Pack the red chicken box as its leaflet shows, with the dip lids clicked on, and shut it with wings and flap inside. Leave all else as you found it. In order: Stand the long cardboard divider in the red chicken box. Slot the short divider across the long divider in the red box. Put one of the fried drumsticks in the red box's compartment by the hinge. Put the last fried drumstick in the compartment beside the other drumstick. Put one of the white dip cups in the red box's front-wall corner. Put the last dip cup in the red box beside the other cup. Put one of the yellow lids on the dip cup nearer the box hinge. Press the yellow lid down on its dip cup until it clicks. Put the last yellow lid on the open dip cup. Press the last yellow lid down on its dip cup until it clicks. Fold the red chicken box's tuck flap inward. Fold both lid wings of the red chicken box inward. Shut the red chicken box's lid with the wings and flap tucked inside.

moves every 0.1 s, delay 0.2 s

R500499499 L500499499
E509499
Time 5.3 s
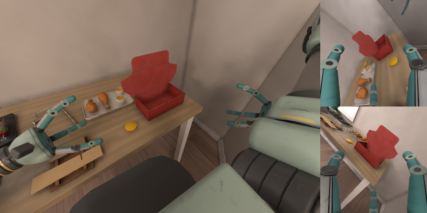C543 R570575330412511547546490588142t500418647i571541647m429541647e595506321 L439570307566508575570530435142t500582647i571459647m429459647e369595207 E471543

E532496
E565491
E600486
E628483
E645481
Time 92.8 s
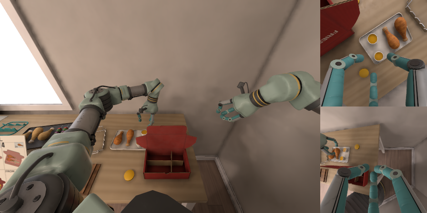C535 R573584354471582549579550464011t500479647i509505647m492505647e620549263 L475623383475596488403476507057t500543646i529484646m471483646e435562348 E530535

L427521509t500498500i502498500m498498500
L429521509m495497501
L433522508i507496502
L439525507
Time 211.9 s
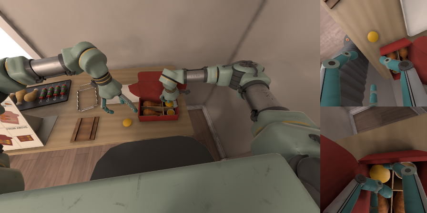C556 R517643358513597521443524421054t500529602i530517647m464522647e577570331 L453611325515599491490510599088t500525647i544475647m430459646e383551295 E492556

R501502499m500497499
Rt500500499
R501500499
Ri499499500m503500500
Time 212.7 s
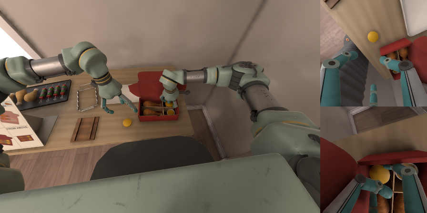C556 R517644358513597521443524421054t500529602i529517647m463520646e577571331 L453611325515599491490510599088t500525647i544475647m430459646e383551295 E492556

Rm496501500
hold
Rt500500499m496501500
Rt500499500i504500500
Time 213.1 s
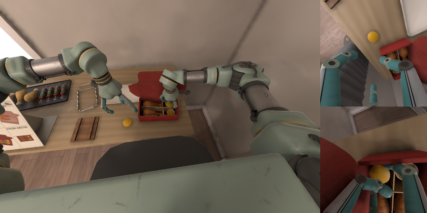C556 R517644358513597521443524421055t500529602i530518647m462520647e577571331 L453611325515599491490510599088t500525647i544475647m430459646e383551295 E492556

Ri504499500
Ri505499500m499501500
Ri505499501m501501501
Rt500500499i504499501m502501501
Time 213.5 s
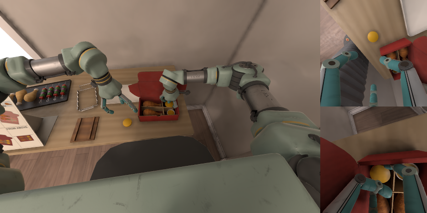C556 R517644358513597521443524421056t500528602i530518647m460521646e577571331 L453611325515599491490510599088t500525647i544475647m430459646e383551295 E492556

Rm503501501
Rm503501500
Ri502499500
Rt500501501m499502499
Rm498500499
R501497499m495500499
R501494499m494500499
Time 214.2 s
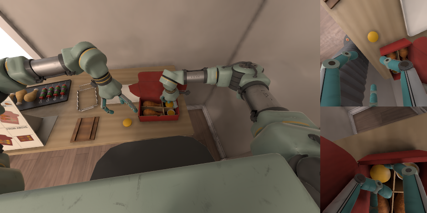C556 R517644358513597521443524422055t500528602i532518648m464521647e577571331 L453611325515599491490510599088t500525647i544475647m430459646e383551295 E492556

R501491499m493500499
R501489499m496500500
R501490499m502500501
Rm504500501
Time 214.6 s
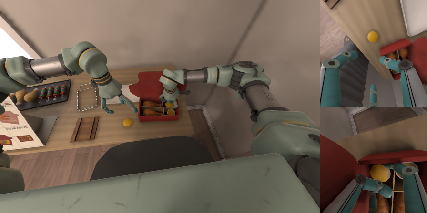C556 R517643358513597521443524421059t500529602i532518647m458521646e577570331 L453611325515599491490510599088t500525647i544475647m430459646e383551295 E492556

Ri502499500
Rm503500500
hold
hold
